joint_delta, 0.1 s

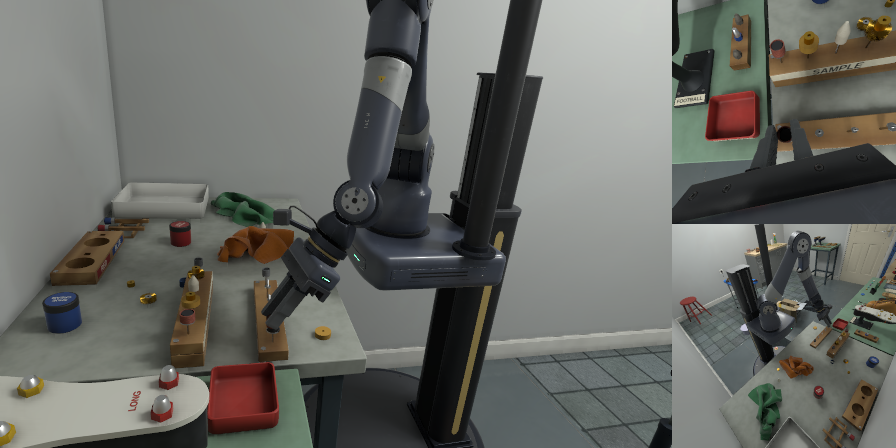R joints -57 42 114 -94 26 -44, 377 296 872, 58 9 -81, 17 -99 1, 21. Torso joints 525. Base. Camera 430 864 1242, -23 -91 -35, -97 22 8

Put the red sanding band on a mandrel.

R500507499487501514479 B500500500
